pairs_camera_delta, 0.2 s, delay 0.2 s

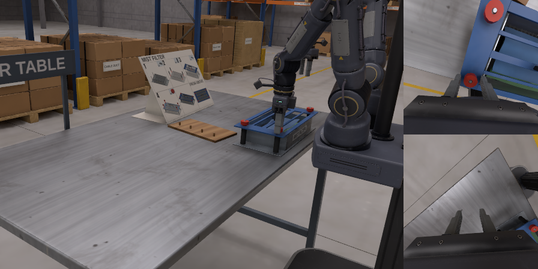R 496 -297 1834, -5 94 33, 39 32 -86, 39. L 266 -23 1312, -4 94 34, 35 -30 89, 43. Base. Camera 491, 5 -94 -33

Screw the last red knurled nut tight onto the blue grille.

L: position x=+0 y=+0 z=-1 rotation rx=+2.9 ry=-53.3 rz=-18.3 | base forward=+0 left=+0 turn_left=+0.0
